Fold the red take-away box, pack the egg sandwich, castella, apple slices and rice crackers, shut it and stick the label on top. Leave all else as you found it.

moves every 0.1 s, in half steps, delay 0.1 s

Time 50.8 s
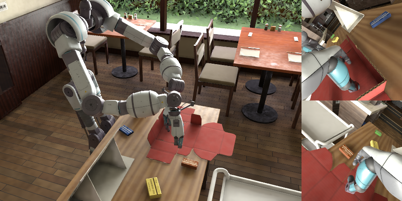C534 R537764539511597523488524404027t524526633i525591635m509554593e418719562 L530778593519598491544500590053t521493653i521392654m508446593e510698727

R508554476502524511500 L498544504
R506552487 L500546504t500498500
R507524493499504503500 Lt502497500i502498501
Lt502496500i502497501
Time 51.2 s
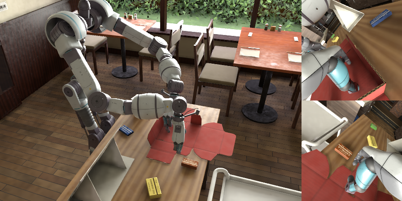C534 R537771535509597523474525407027t524526633i525591635m509554593e426717567 L529778593520598491543500590055t519495653i520394654m508446593e509699725

Lt503495500
Lt503495501
Lt504495501i503497501
R507500493 Lt504494501i503496501
R511500491 Lt505494501
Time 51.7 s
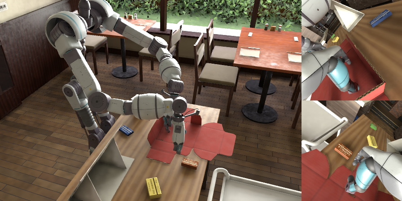C534 R537772535508597523474524407027t524526633i525591635m509554593e426718567 L529778593520598490543500590055t519495653i520393654m508446593e509699726

R513502490 Lt505493501i504496501
Li504496501
Li504496501
Lt505493502
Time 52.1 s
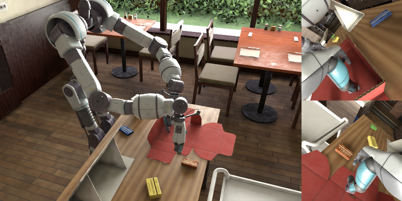C534 R538772535508597523474524407027t524526633i525591635m509554593e427717567 L529778593520598490543501590054t520494653i521393655m508446593e509699726

Li504495500
R504512495 Li504494500
R501538497500502500500 Lt502492500i501501500m500500499
R497560499e492514505 Lt501486499i501510500m500500496
